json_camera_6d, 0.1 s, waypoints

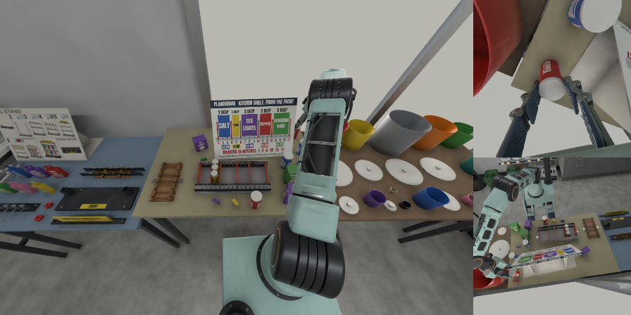R 348 -183 892, -17 48 86, -70 56 -45, 45. Base. Camera 1477, 0 -62 -78
{"arm": {"position": [0.348, -0.183, 0.892], "rotation": [0.695, 0.679, -0.238, -0.698, 0.558, -0.449], "gripper": 0.045}, "base": [0.000, 0.000, 0.000]}

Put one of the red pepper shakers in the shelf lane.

{"arm": {"position": [0.348, -0.215, 0.844], "rotation": [0.695, 0.679, -0.237, -0.698, 0.559, -0.447], "gripper": 0.040}, "base": [0.000, 0.000, 0.000]}
